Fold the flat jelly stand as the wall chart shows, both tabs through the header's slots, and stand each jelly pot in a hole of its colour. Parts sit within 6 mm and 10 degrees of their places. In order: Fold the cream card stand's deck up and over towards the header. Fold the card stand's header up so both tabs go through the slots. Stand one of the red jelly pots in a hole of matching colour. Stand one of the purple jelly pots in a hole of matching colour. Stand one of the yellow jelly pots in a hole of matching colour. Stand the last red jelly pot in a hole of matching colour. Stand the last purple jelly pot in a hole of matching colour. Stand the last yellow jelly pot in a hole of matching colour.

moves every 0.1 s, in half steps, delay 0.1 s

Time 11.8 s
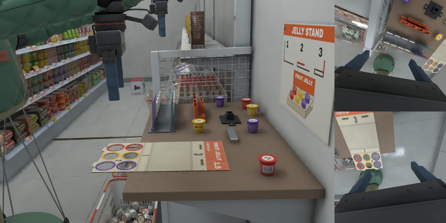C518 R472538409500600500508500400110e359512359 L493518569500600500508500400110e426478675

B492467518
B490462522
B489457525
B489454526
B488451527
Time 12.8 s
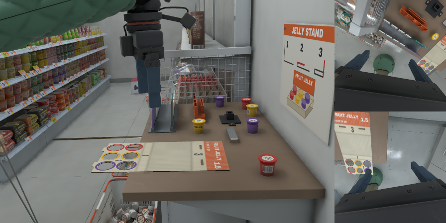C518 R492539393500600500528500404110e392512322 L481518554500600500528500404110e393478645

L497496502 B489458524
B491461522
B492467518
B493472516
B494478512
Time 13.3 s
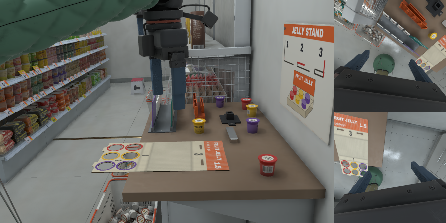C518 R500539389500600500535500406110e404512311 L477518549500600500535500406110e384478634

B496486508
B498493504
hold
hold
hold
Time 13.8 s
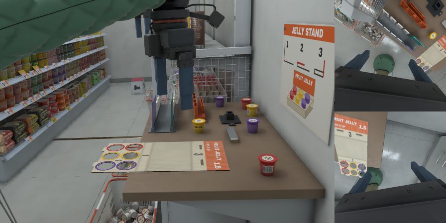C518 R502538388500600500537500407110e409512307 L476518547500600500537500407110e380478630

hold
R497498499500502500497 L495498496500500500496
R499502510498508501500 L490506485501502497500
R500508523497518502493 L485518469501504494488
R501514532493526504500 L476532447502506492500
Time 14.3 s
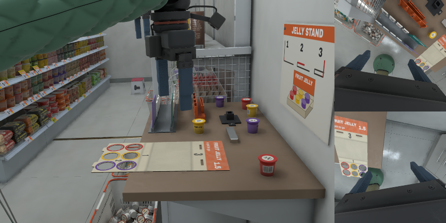C518 R502539389499600499533500405103e410512307 L475519545501600501536500407097e381478629

R503518538493532504495 L468544426501508490490
R504520540493532504500 L467548417501510487500
R501518539492534505495 L465548413501510487490
R501518539492534505500 L461548411501512487500e535516469
R502518541493534504496 L462550413501512487490e537516465
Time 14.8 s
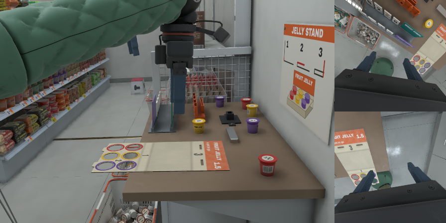C518 R504546400492599493500493400093e421516316 L466533521513599502527499404076e387482624

R502520541493534504500 L462550413501510487500e541520460
R502520541493534504495 L464550412501510487490e544522456
R502520541493534504500 L464550412501510487500e544522454
R501518539493534504496 L465550413500510488490e543520452
R502518541492534505500 L464550412501512487500e546522445
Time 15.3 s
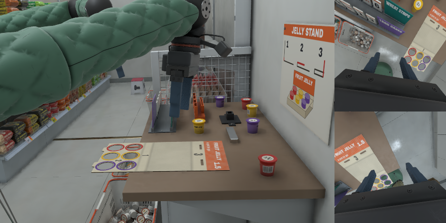C518 R505552410486599490471486405080e428519322 L458547499524597502518498402047e395485616

R502518541492534505495 L465548413501512487490
R501520544494534506500e536502539 L462550413501510487500
R503518543494534506496e536488539 L464548412500510486490
R502516541493534504500 L463548410500510486500
R502518541493534504495 L462550413501510487490
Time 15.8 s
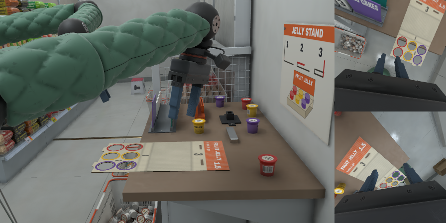C518 R507558421477597489443478421071e436519331 L449561475536593501508498400026e407489599

R502520541493534504500e532504539 L463550415501510487500
R501520544493534504496e532492539 L466552415501512487494
R503518543493534504500e529500539 L471562426501512487500
R501518544493534504495e531508542 L478572445501510487500
R502518546493534504500e527516540 L485564469501508490500
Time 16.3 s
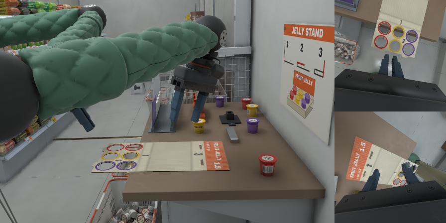C518 R508564432469595492423470444057e443519339 L441577453546589499497500400010e418496578

R503518543492534505495e528518541 L494548490500506493500
R503520538492534505500 L497522499
R500524533493534504500
R499526529493534504500
R499530522493534504500
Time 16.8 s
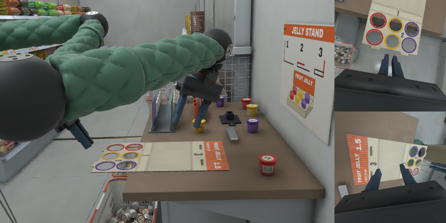C518 R509572443462592496410462477052e449522348 L440586450550587497494500400010e420503572

R498534520493534504500
R500536514493532504497
R499534510495528503497
R496526505497520502497
R496514500498510501500
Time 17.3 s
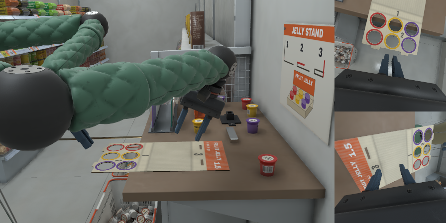C518 R510581446458591502409458503049e449526349 L440586450550587497494500400010e420503572

hold
hold
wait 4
R497496502
R495492503 L497494502
hold
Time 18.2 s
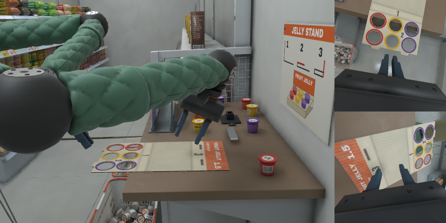C518 R509582446458591503409458505049e449527349 L440586450550587497494500400010e420503572

L496496500
hold
hold
R498510501
R498524501
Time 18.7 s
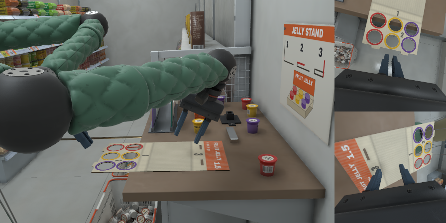C518 R509582446458591503409458505049e449527349 L439586450550587497494500400010e420503572

R497532502
R497532502
R498526501
R498518501
R498508501
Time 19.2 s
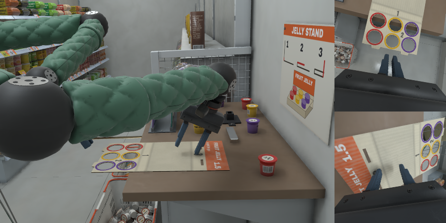C518 R509591446458591503410458505049e449530350 L439586450550587497494500400010e420503572

hold
hold
hold
L503512501
L508528502
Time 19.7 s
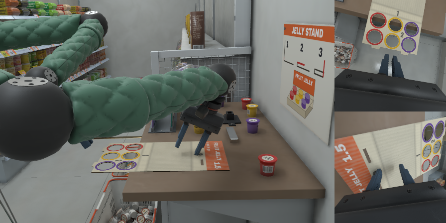C518 R509591446458591503409458505048e449530350 L440586450550587497494500400010e420503572

L514544500
L516550499
L516544499
L514530500
L514514500
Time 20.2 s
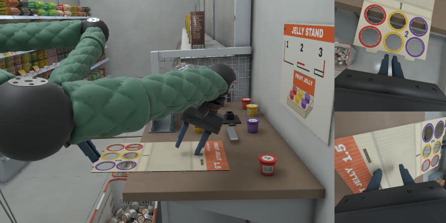C518 R509591446458591503409458505048e449530350 L444598450550587497494500400010e421510571

L513498499
L509478499499500498500
L503460501500500496500
L503448501
L504446500500500496500
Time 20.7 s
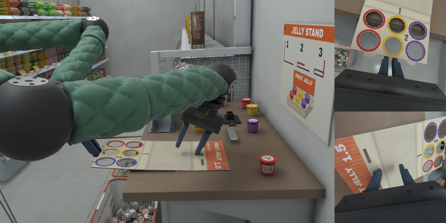C518 R510591447458591503409458505049e449530350 L447594450551586497494500400010e421508571

L510442501499500494500
L514438500500500493500
L522432501501500490500
L527428497499500487500
L532428499499500487500
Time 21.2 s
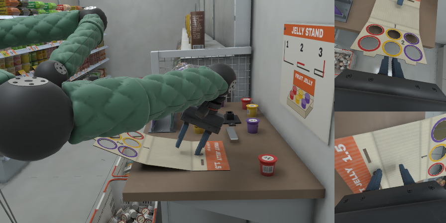C518 R510591447458591503409458505049e449530350 L452576450558581497494500400010e419496572

L537430498499500487500
L541432498500500486500
L546436498500500486500
L550442497499500484500
L553452498498500482500
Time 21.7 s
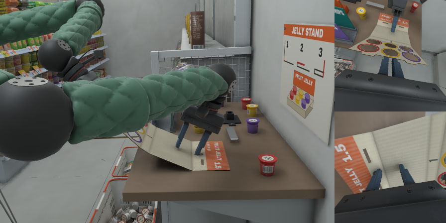C518 R510591447458591503409458505049e449530350 L463560449567574497494501400010e418487572

L556462498498500482500
L558470499498500482500
L556480498498500485500
L550486497499500487500
L543490497499500491500
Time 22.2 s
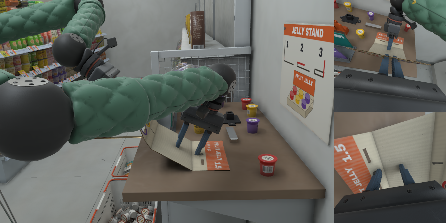C518 R510591447458591503409458505049e449530350 L480553448578563496494500400010e418484570

L536492497500500493500
L518494498
L504496500
hold
hold
L507500500
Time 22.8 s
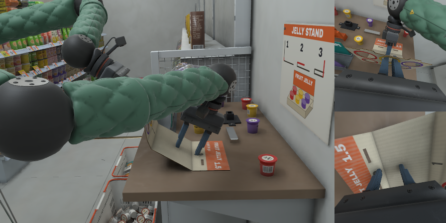C518 R510591446458591503409458505049e449530350 L485552448580560496494501400010e418484569

L519502500499500498500
L524502501
L522500501499500498508
L513498501
hold
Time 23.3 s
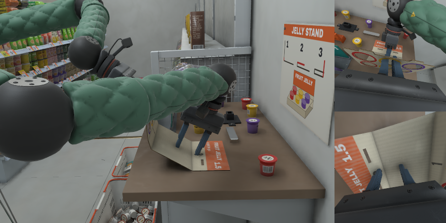C518 R510591446458591503409458505049e449530350 L490553447580560495494500400010e419485568

hold
L497498502
L491510501
L484526501
L478540502501500502500
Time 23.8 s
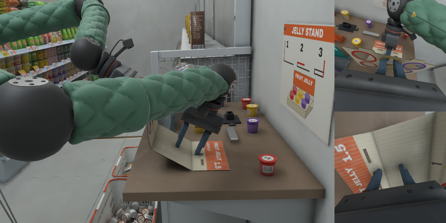C518 R510591446458591503409458505049e449530350 L490554448580559495494500400018e419486568

L478548502
L480552503499500503500e510548496
L487548501500500504500
L501534502501500509500
L514520500500502512500
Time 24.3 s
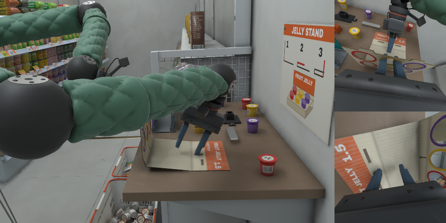C518 R510591446458591503409458505048e449529350 L486567448579561496494500400018e420494568

L521510499500502512500
R496500500 L519508500500500512500
R498488501 L514510500501500509500
R507474500500500500460 L507508500501500506500
R537476498501500497460 L506508501
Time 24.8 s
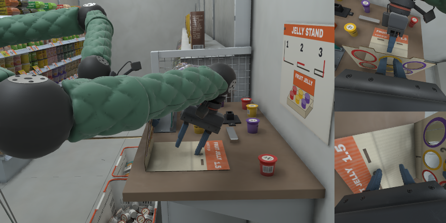C518 R510590447458591503409458505049e449529350 L490570447573568495494500400018e421495567

R567488498500500493460 L504508500500500504500
R570502499499500491470 L503510501500500504500
R556512498498500489500 L503510501500500504500
R532518499 L503508501500500504500
R513520499499500494500 L503506501500500504500
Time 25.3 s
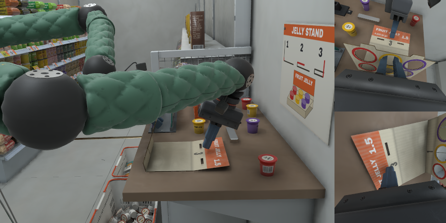C518 R524590446463593503407463505000e453529356 L493571447571571496494500400017e421496566

R502518499 L502506499500500504500
R498514501 L504506500501500506500
L509508499502500511500
L514514500500500514500
L519520500500500519500
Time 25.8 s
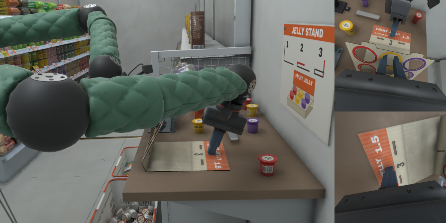C518 R526594446466594502406466506000e453530357 L495573447566575497494501400017e422497565

L522524498500500523500
L523528500501500525500
L522532498501500525500
L521534499500500523500
L518534498500500523500
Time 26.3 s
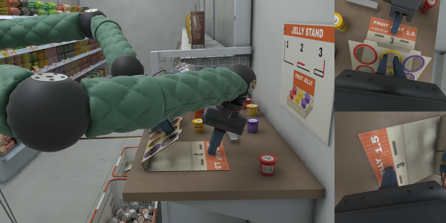C518 R526594446466594502406466506000e453530357 L501581447549587497494500400018e423502560

L514532500501500521500
L512534500501500516500
L512534500501500509500
L510526501500500504496
L507520500
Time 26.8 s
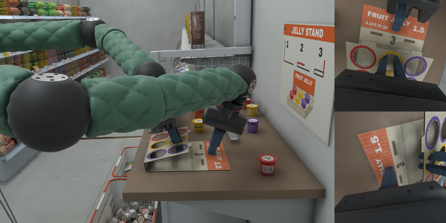C518 R526594446466594502406466506000e453530357 L506591447533594498494500400018e424510554

L506514501
L501508502501500497500
hold
hold
hold
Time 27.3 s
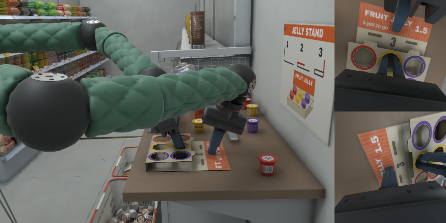C518 R526594446466594502406466506000e453530357 L507594446533595498494500400014e425512553

hold
R500488500500498496500
R507472500500498493500
R531460500501498487500
R554462499498498482500
R563476499498500482500
R557494500499500484500
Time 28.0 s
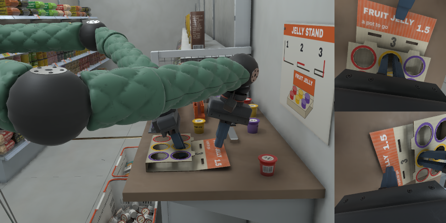C518 R535587445476597501403476504000e455527360 L507594446532595498494500400014e425512553

R531520500e511506526
R507534500499500494500
R491528501
R482512502
R481494500501500502500
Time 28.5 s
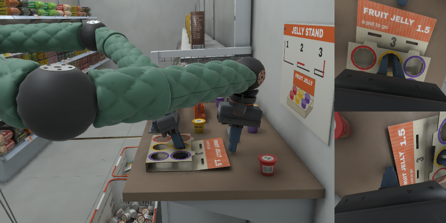C518 R540593445483598500402483504000e455528360 L507594446532595498494500400014e425512553

R484482501
R485470502500500504500
R479462504499500510500
R467456504502500518500
R458456505502500522500
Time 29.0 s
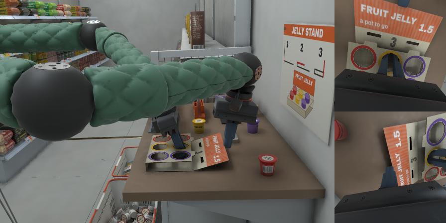C518 R537588445479598501402479504000e455526359 L507594446532595498494500400014e425512553

R448460504500500523500
R442464505499500522500
R448470504
R453474504500500504500
R457482503
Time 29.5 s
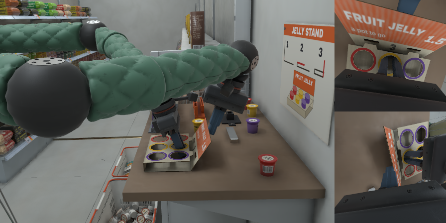C518 R524577446464593501407464504000e453524355 L507594446532595498493500400013e425512553

R462486503
R469492503
R473496503
R473498503
R478500502
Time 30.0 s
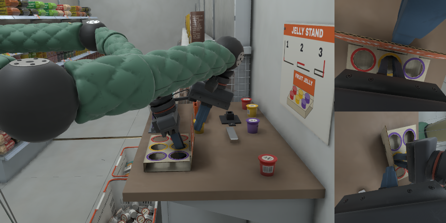C518 R516575446463593502407463504000e451524352 L507594446532595498494500400013e425512553

R484500501
R493500500
R504500500
R512498500
R517496501
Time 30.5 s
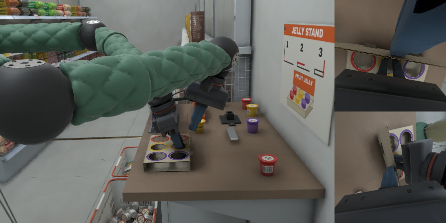C518 R514576446463593502407463504000e450524350 L507594446532595498494500400013e425512553

R517496501
R510496501
hold
hold
hold
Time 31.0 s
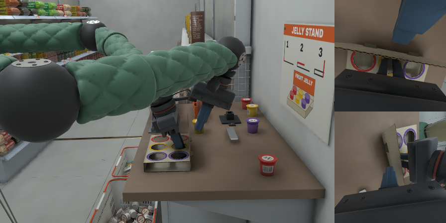C518 R518575446463593502407463504000e451524352 L507594446532595498494500400013e425512553

R511482498 L494494501500500500496
R523470495500496500500 L488482503
R526474489501484494500 L482462502
R523488481504472491500e508492514 L478442502499498498500
R525494475503464489500 L479426501499494498500
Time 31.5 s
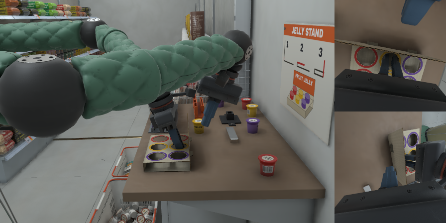C518 R523572443466594499406466493000e452522354 L504587447532595498494500400009e424507555

R526496474503462489516 L485414502500488500500
R527498476503464489500 L495404510499480503500
R528502473503464489521 L503402524498472504500
R527500476504464491500 L519428554498470504500
R527498476504464491505 L531460584498470504517
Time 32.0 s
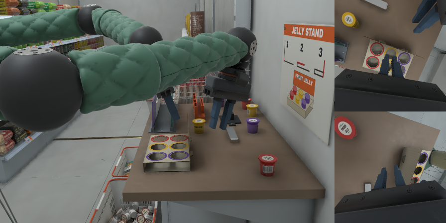C518 R531572437475597492411474463021e452520353 L504566450531595502511499401009e423497557

R527498476503464489500 L539482601498472504500
R527500476503464489506 L538494603498474501521
R527498476503464489500 L538496599498474501500
R527498476503464489505 L538496599499474503503
R527498476504466488500 L538496599499474503500
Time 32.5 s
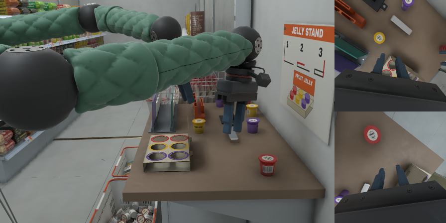C518 R539573430488599489426483434037e451519351 L515563477527596508536498407033e420495569

R527498476504464488505 L540498602497474502504
R527496476503464489500 L538498603497474502500
R527496479503464489505 L537496602499474503504
R527498479504464491500 L539496601499474503500
R528498478504464491505 L539496601498474501504
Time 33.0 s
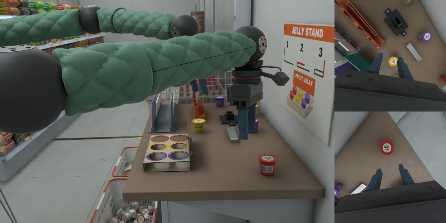C518 R547573423502600490452492413047e449519347 L526563504521597512558498419041e417496579

R528498478503464489500 L539496601498474501500
R527496479503464489506e501502502 L537496602499474503503
R527498479503464489500e501502502 L537496602499474503500
R523498481504466491500 L537496597498476501504
R514506489504474491500 L537498597498476501500
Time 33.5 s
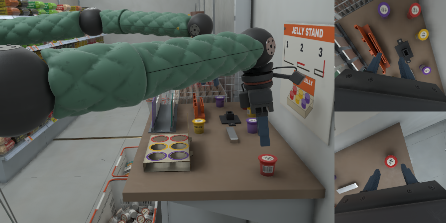C518 R556574417513599496483498401058e446518343 L538563531515598515576498435052e416498583

R506512494503480493500 L536498600498474501504
R500508500 L537498597498474501500
L536504595499474503500
R497496502499500498500 L527528582499472503500
L516552560499470503500
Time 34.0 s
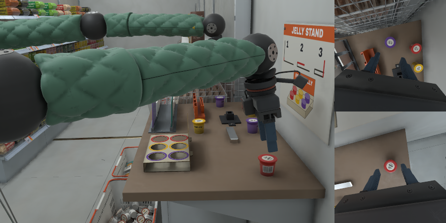C518 R557576416517599499495500400058e444519341 L549564558509598516590499456056e418502578

R498496501 L504556537500476500500
L496542512500488500503
L492524505
L492506498502498499500
L491496501
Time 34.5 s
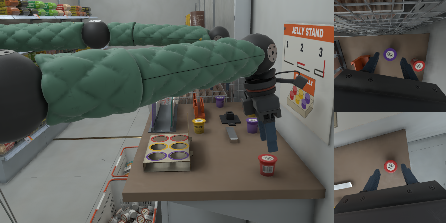C518 R558576416518598499496500400058e444519341 L551576565505599516595501470059e421511569

hold
hold
hold
R497508502 L493510500
R496522500 L492522498
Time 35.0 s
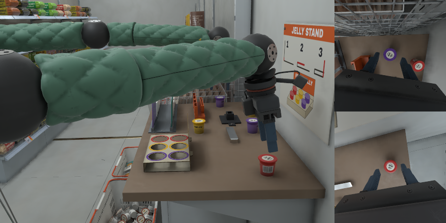C518 R558576416518598499495500400058e444519341 L552576564505598517595500470059e421511569

R496534500 L492534498
R497538502500500500495 L493538500500500500494
R497534502 L492534498
R497522502 L490522499
R497508502 L488508500
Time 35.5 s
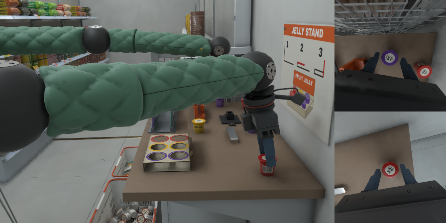C518 R557586416517598499496500400053e444523341 L552586564504598517596501470053e422516566

hold
hold
R497496499
hold
hold
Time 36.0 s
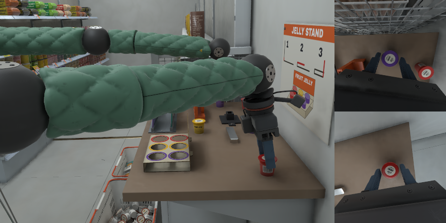C518 R557587416517598499496500400053e444523342 L552587564505598517595501470053e422517566

hold
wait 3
L488494500
hold
hold
hold
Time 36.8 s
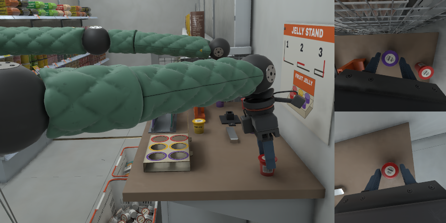C518 R557587416517598499496500400053e444523342 L552587564505598517595501470053e422517566

R498496501500500500497
hold
hold
R497494502500500500497
hold
R497496499502500499497
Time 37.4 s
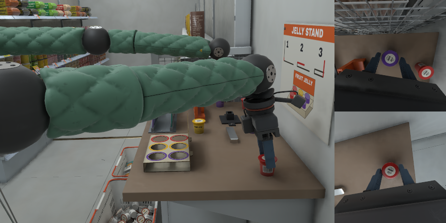C518 R557587416517599499496500400047e444523342 L552587564505598517595501470053e422517566

R497496499
R497496499500500500497
hold
hold
R497486502
R497468502
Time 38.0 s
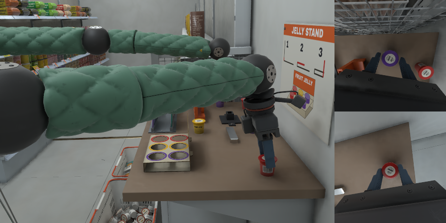C518 R557587416517599500496500400043e444523341 L552587564505598517595501470053e422517566

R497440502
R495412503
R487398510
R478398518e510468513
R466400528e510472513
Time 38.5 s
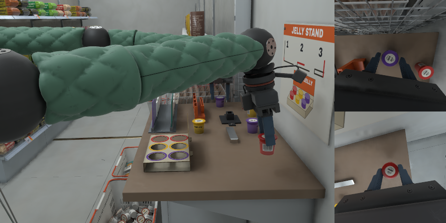C518 R556571417517598500496500400043e444518341 L552587564505598517595501470053e422517567

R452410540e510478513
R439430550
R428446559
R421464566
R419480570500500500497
